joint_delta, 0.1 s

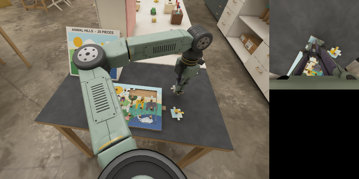R joints -37 99 82 108 79 94 -12, 678 -142 74, 1 -1 -100, -86 -51 0, 8. Torso joints 582. Base. Camera 233 12 528, 65 10 -75, 15 -99 0

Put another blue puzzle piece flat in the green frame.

R410495490536495511558492 B500500500
